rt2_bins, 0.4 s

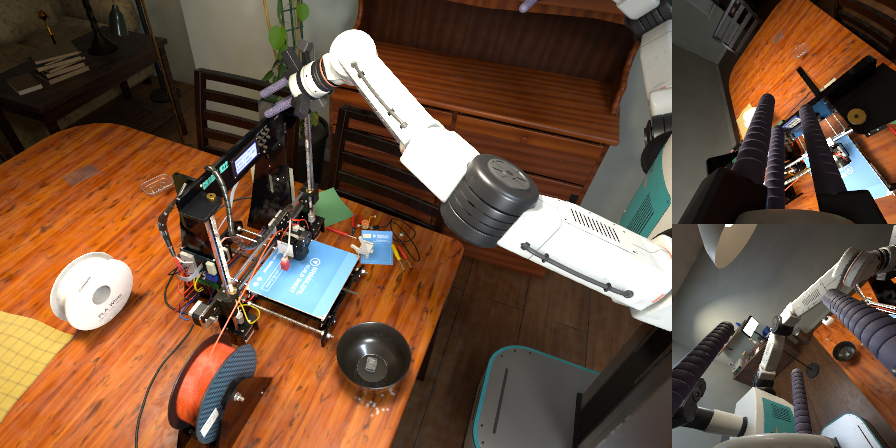R 492 -142 749, 19 98 -7, 98 -19 2, 116. L 920 87 492, 82 1 -58, -31 -84 -45, 36. Camera 406 848 1003, 30 -65 -70, -91 -42 0

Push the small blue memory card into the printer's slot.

0 128 128 128 128 128 128 0 114 128 130 128 128 128 175
